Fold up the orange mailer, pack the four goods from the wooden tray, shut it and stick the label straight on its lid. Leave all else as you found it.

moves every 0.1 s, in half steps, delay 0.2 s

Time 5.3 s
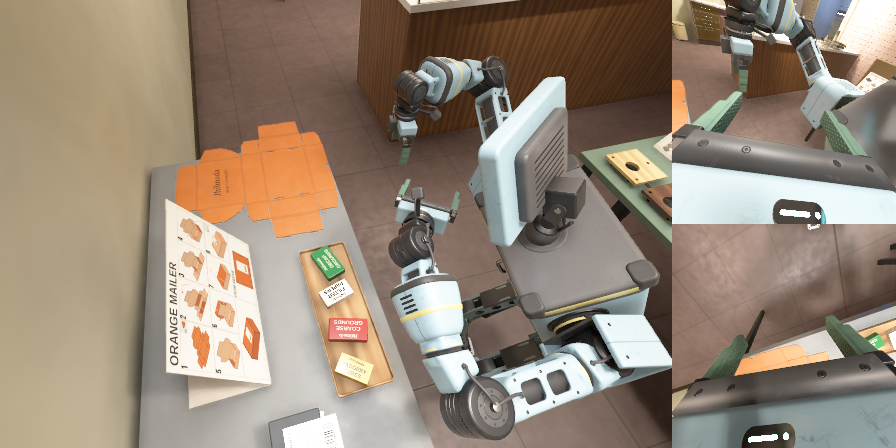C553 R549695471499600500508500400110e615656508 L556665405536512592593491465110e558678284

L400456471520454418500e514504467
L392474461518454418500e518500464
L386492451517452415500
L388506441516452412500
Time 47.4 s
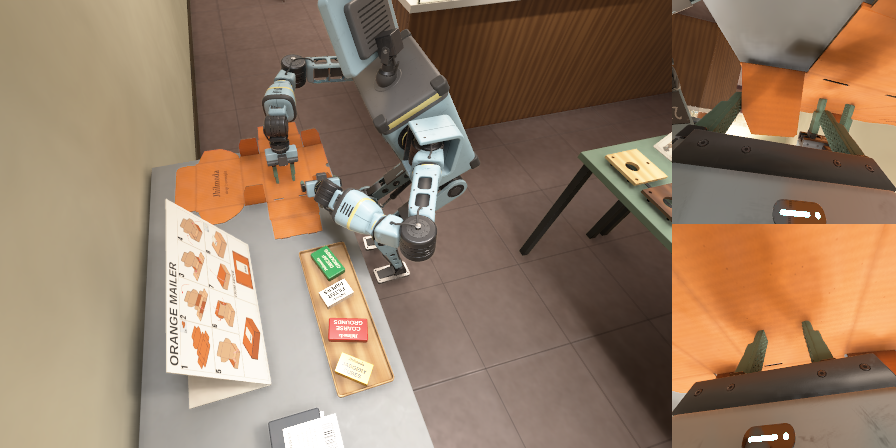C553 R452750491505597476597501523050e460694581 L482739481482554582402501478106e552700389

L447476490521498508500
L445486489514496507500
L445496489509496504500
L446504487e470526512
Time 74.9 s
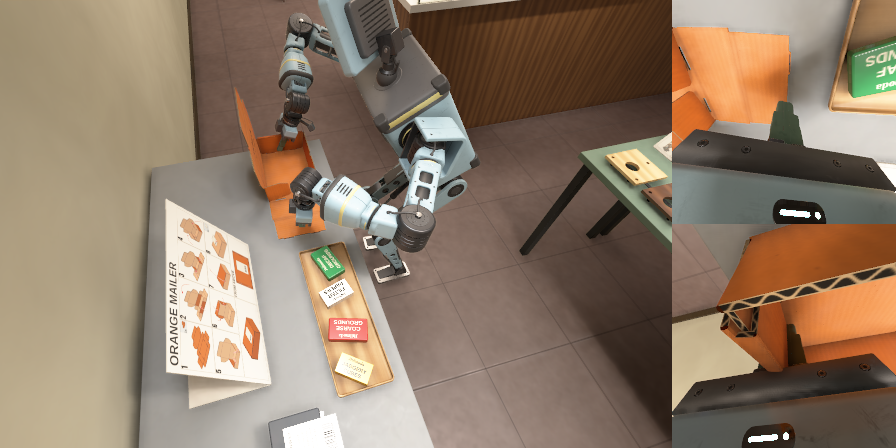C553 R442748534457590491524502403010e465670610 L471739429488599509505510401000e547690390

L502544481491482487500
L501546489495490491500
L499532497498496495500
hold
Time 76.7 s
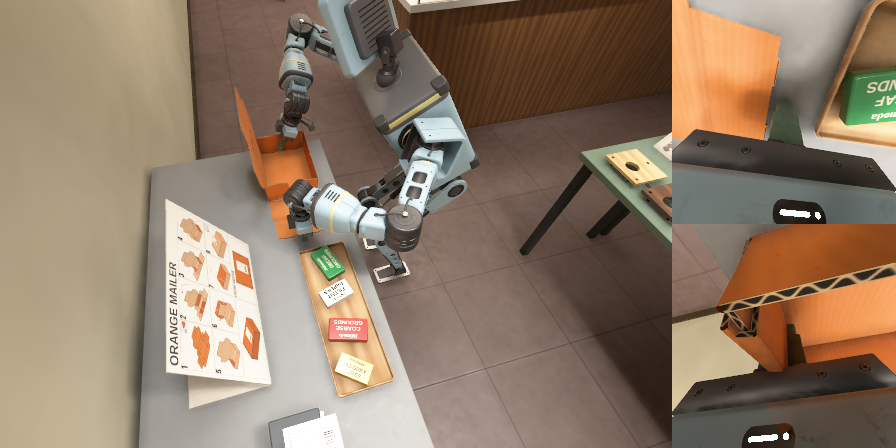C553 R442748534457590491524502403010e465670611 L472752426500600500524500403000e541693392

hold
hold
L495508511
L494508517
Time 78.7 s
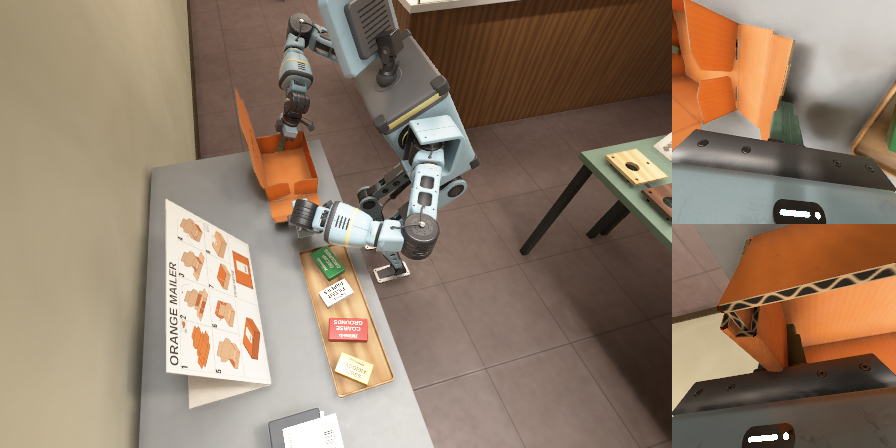C553 R442748534457590491524502403010e465670611 L469742437486581557520558421000e552698389

L485468548532500507540
L483466558522500504540
L479472570512500503540
L478484578504500502527
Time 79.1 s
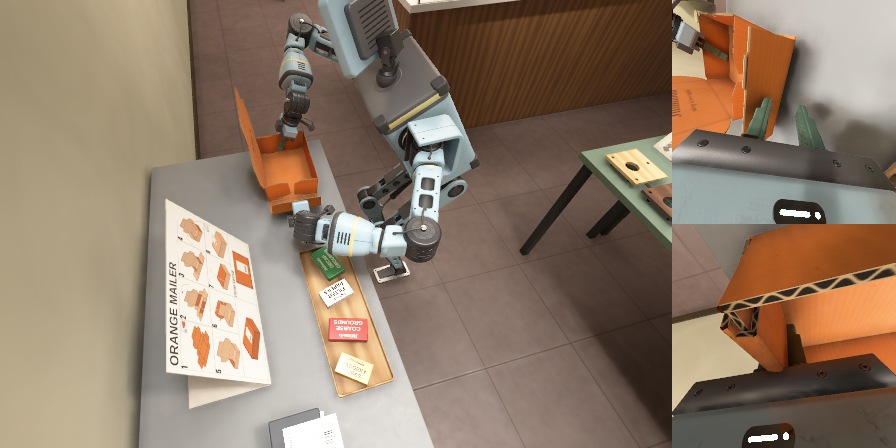C553 R442748534457590491524502403010e465670611 L467737444481562576515578440041e554700389

L477494580e459496511
L477498580500500500495e456492512
L478500576496500498500
L480500568493500496488
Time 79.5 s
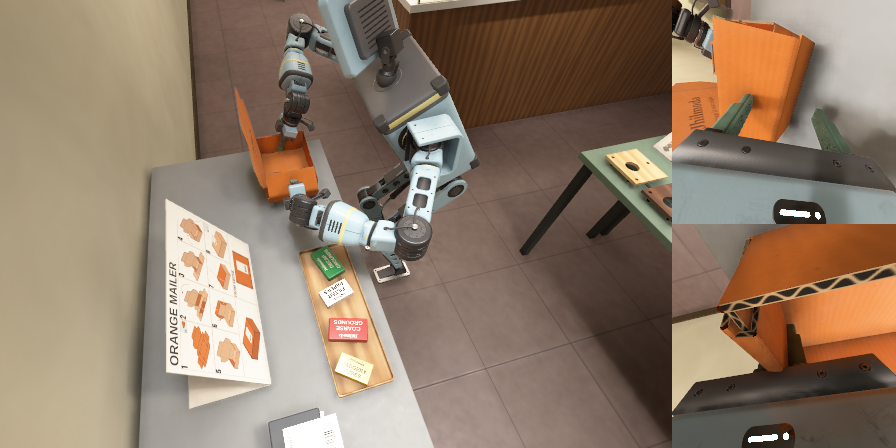C553 R442748534457590491524502403010e465670611 L463732460480557579514582444083e547701390

L485498548480502495500
L490500526469502491495
L492502512464500491500
L496508505462500491495e460452523
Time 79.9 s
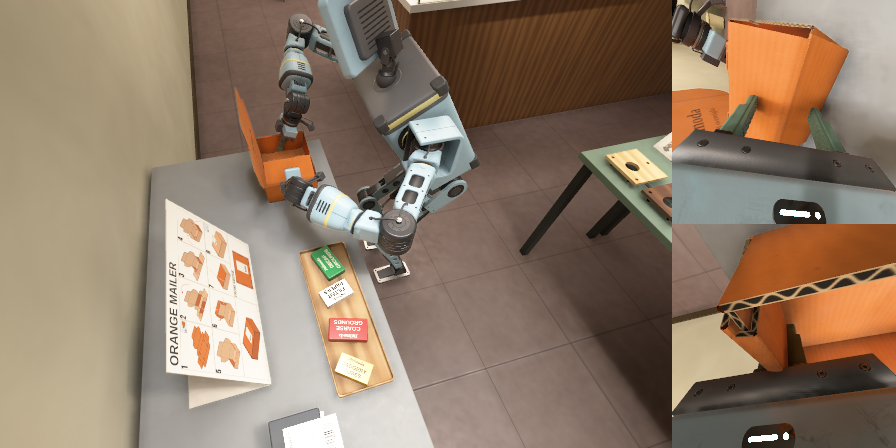C553 R442748534457590491524502403010e465670611 L460731473480560577515580442071e537698394

L496510503461500490500
L496510498461500490494
L496510498461500490500
L496512498461500490493
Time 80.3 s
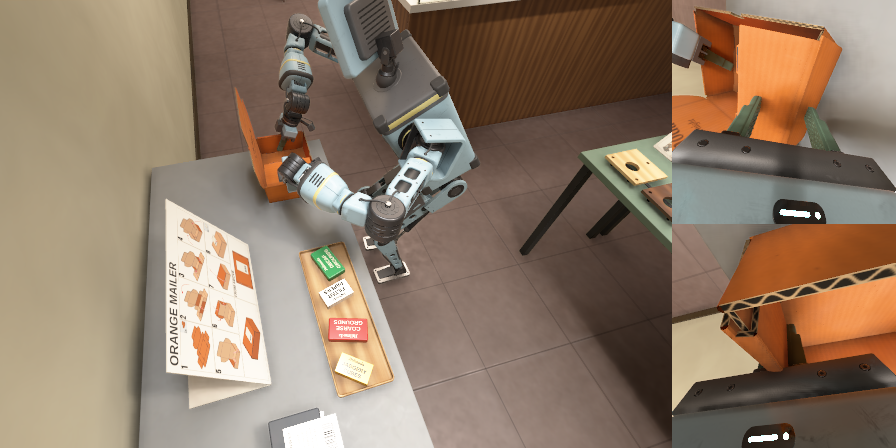C553 R442748534457590491524502403010e465670611 L459732476486581556520558421061e529688398

L496520498461500490500
L497528496461500490491
L498534495461500490500
L497540492462500491504e460474545
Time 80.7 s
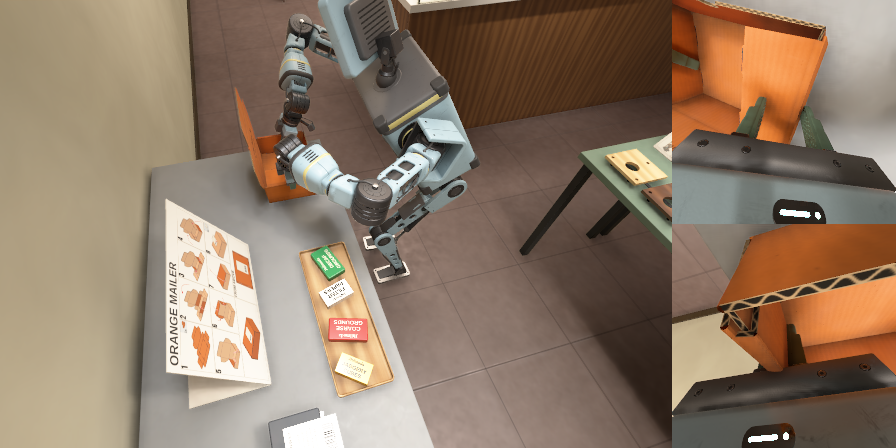C553 R442748534457590491524502403010e465670611 L459733476491593534523536409049e520681406

L496540489465500499500
L495526488467502508500
L492522489471502519500
L488518488473504527500
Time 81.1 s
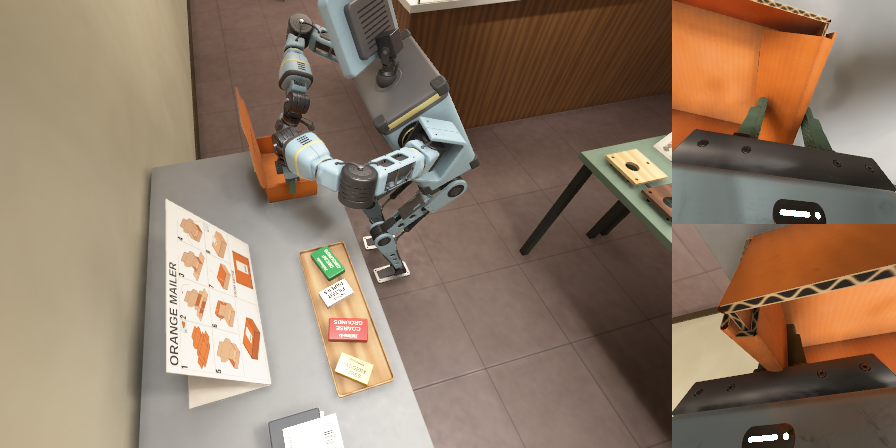C553 R442748534457590491524502403010e465670611 L459740475496600504525504403046e512675415

L487516489475504528500
L487516489477504529500
L487516489477504529500
L487514489478504527500
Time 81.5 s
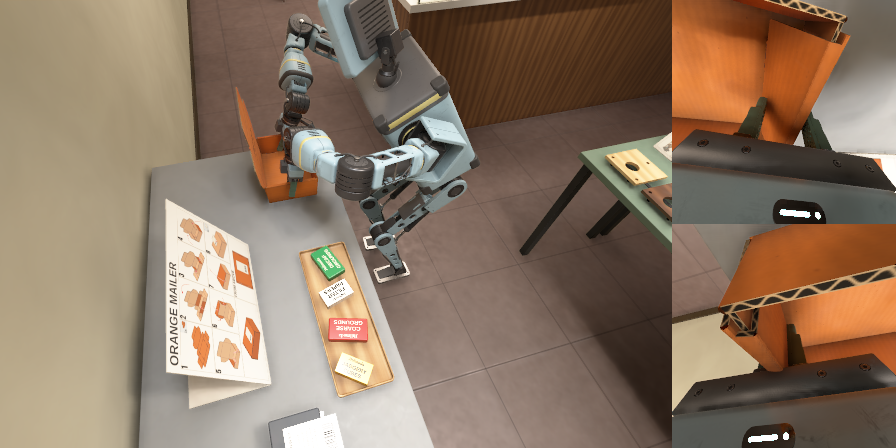C553 R442748534457590491524502403010e465670611 L458744472479596483523489403046e510672419

L492508494486502515500e491494514
L495506496e496494507
Le499496502
hold
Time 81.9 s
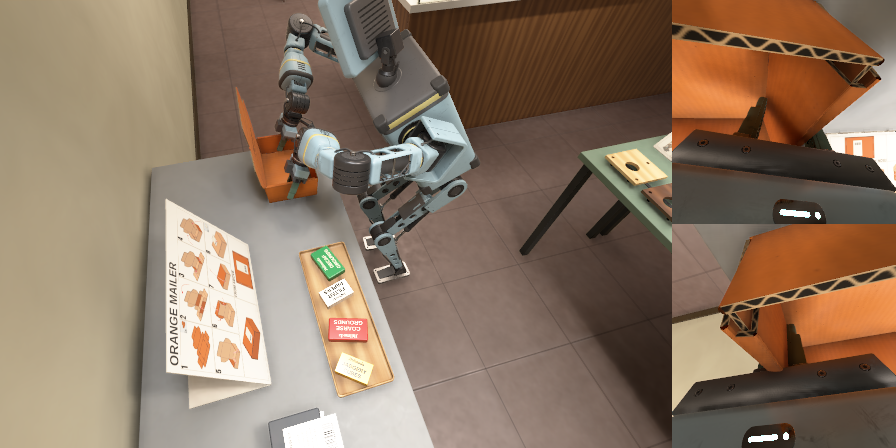C553 R442748534457590491524502403010e465670610 L456746471461588471524479405046e508671421

L496506494500500500462
L498504490
L500504487
L501504480
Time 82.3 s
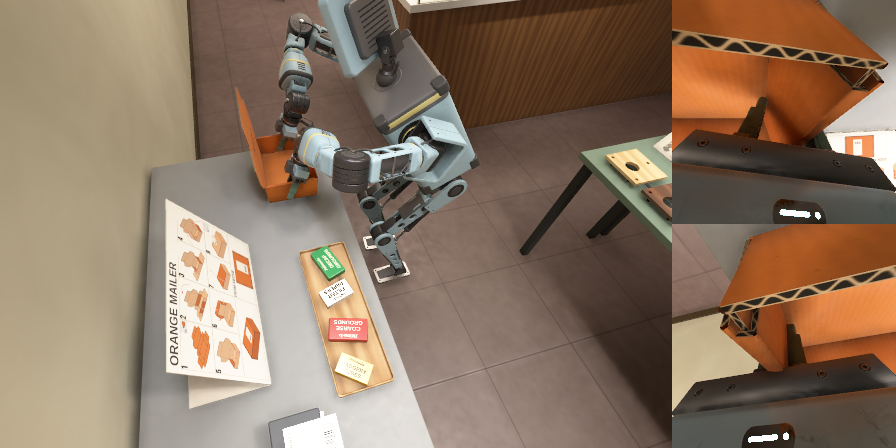C553 R442748534458590491524502403010e465670610 L456746471461587471524479405046e508670421

L499506488
hold
L499506488491496496500
L498506490499496497500
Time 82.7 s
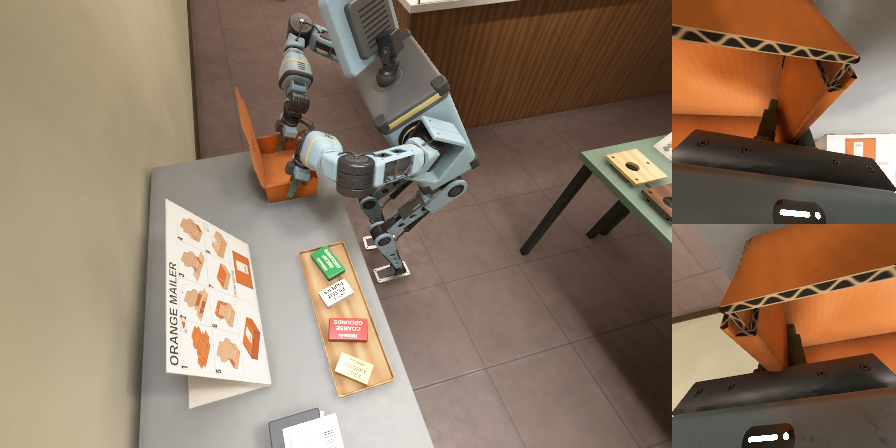C553 R442748534458590491524502403010e465670611 L456745470459588476523484404017e511671418

L497508492509496500500
L498514490508496502500
L498520490503496499500
L498526490
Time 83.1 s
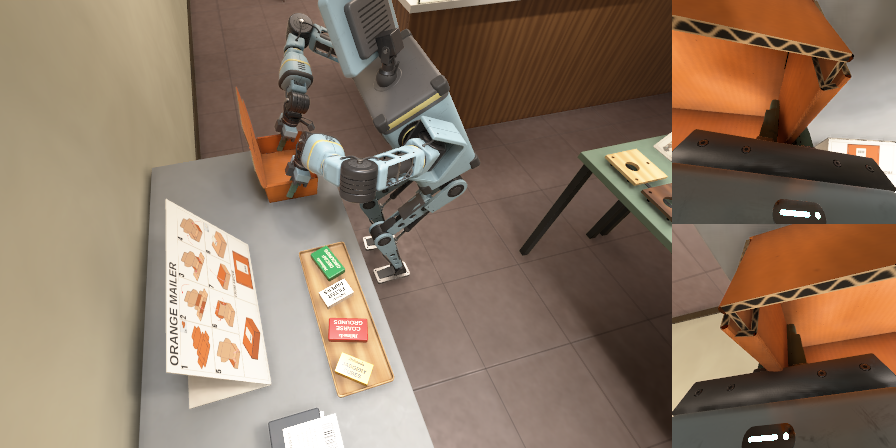C553 R442748534458590491524502403010e465670611 L456746470458589483523493403013e513673414

L499534488495498497500
L498540490
L499544488494498495500
L500546491496498494500e487512509
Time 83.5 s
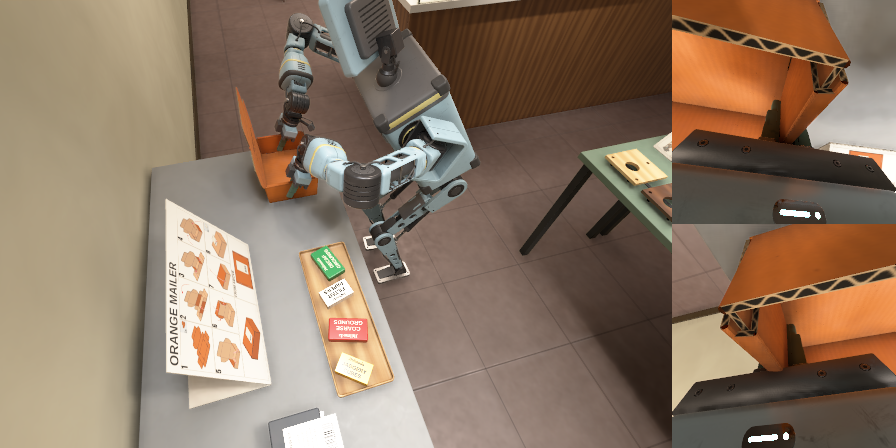C553 R442748534458590491524502403010e465670610 L456746471455589488523498403011e515675412

L500550491
hold
hold
L498546490
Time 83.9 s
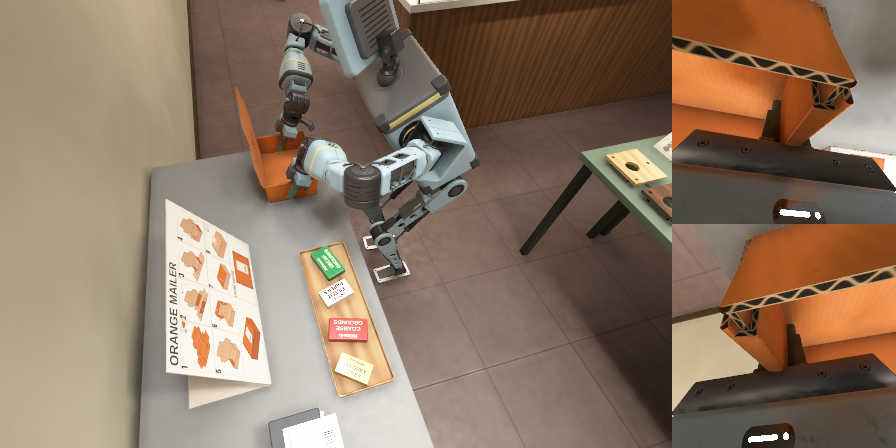C553 R442748534458590491524502403010e465670610 L456748471456589488524499403010e514675412

hold
hold
L496544489494498499500
R496518505 L496536489
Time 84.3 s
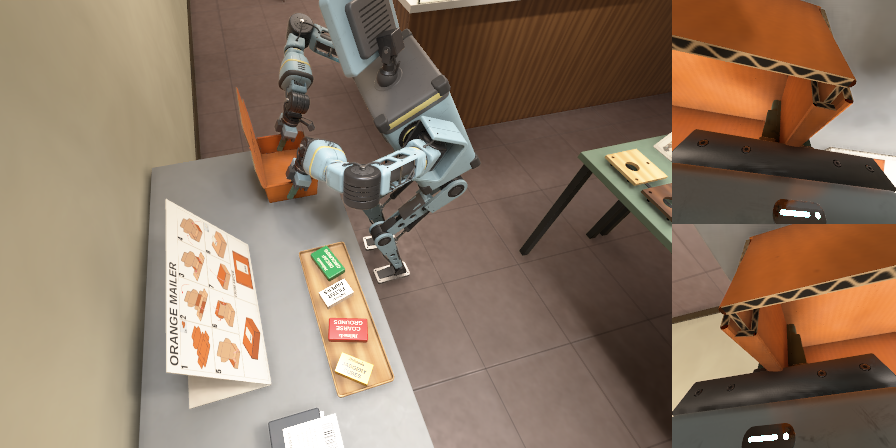C553 R442748534458590491524502403010e465670610 L456748471457589488524499403010e514675412

R499508506 L496522489
R506502514 L502510496
R520502528502502505500 L514504507
R528500534 L524502519495500502500
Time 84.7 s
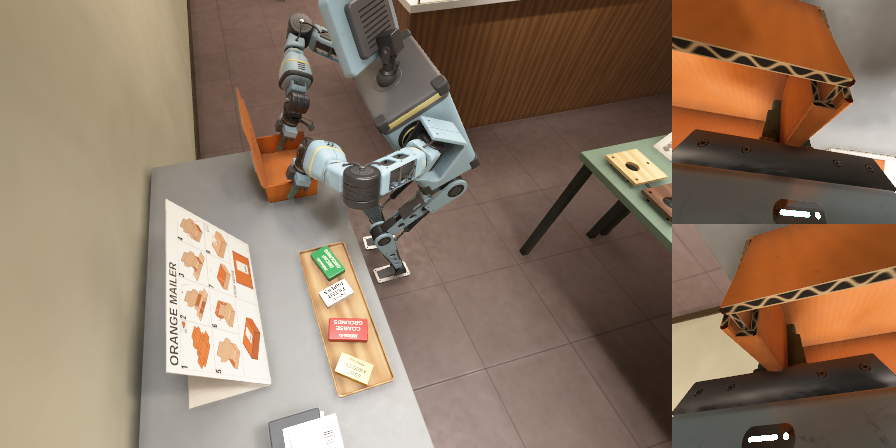C553 R442748534458590491524502403010e465670611 L456748471457590488524499403010e514675412

R528502534505502504500 L528502520
R517502524505500504500 L519504511
R506504514 L508504502
hold
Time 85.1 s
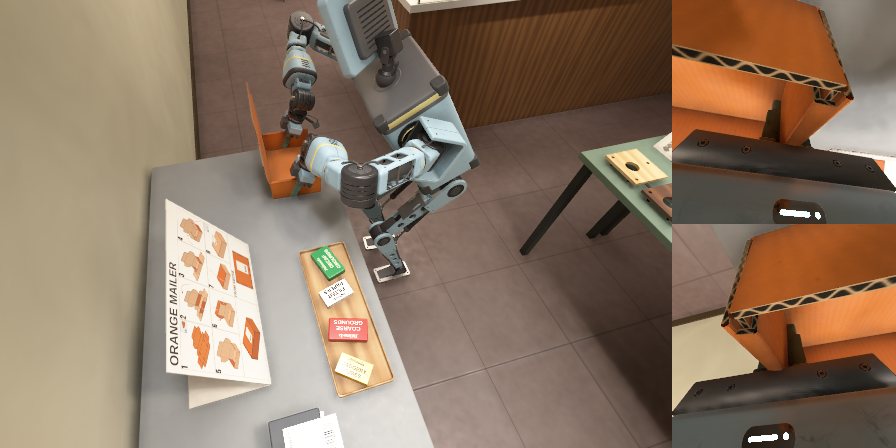C553 R447748539457590492522502403010e466670615 L461748475457589489522499403010e513675414

L503506495
hold
B500501500
B501505500
B502512501
B502518502
